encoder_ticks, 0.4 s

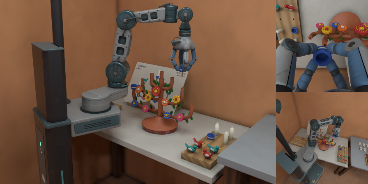R joints -20 60 2 88 2 89 -105, 471 -161 378, 1 -1 -100, 45 89 0, 31, tips 0 -25 157, 26 0 157, 0 25 157, -24 0 158. Torso joints 573. Base. Camera -502 -1307 712, 50 81 -30, 85 -52 2
1818,2735,2075,3051,2066,3059,852,31,0,-25,157,26,0,157,0,25,157,-24,0,158,573,0,0,2048

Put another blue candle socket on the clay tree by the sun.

1737,2711,1982,3059,2041,3150,981,16,0,-14,152,8,0,149,0,8,149,-6,0,149,573,0,0,2048
